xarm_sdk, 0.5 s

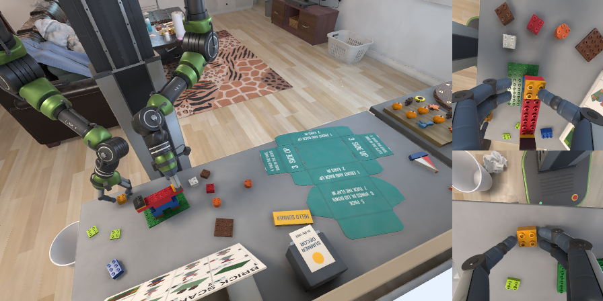R 162 -242 30, 0 0 -100, 7 100 0, 35, tips 0 -27 146, 12 26 147, -12 26 147. L 311 -47 132, 0 0 -100, 100 -4 0, 39, tips 0 23 134, 12 -32 139, -12 -32 139. Base. Camera 783 -97 735, -60 33 -73, 54 84 -6
right.set_servo_cartesian([162.3, -241.8, 30.0, -179.9, 0.1, 176.2])
right.set_gripper_position(239)
right.move_thumb(0.0, -26.7, 145.5)
right.move_index(11.5, 26.1, 146.7)
right.move_middle(-11.5, 25.7, 146.7)
left.set_servo_cartesian([310.7, -46.7, 132.2, -179.8, 0.1, 87.7])
left.set_gripper_position(260)
left.move_thumb(0.0, 23.5, 133.7)
left.move_index(11.5, -32.2, 139.4)
left.move_middle(-11.5, -32.0, 139.4)
base.move(0.0, 0.0, 0.0)

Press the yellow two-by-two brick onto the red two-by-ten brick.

right.set_servo_cartesian([163.7, -242.8, 18.7, -179.9, 0.1, 176.1])
right.set_gripper_position(95)
right.move_thumb(0.0, -16.2, 142.7)
right.move_index(11.5, 17.7, 144.7)
right.move_middle(-11.5, 17.1, 144.8)
left.set_servo_cartesian([309.8, 20.1, 142.3, -179.8, -0.3, 103.1])
left.set_gripper_position(530)
left.move_thumb(0.0, 53.5, 141.6)
left.move_index(11.5, -40.1, 141.3)
left.move_middle(-11.5, -40.2, 141.3)
base.move(0.1, 0.0, 0.0)
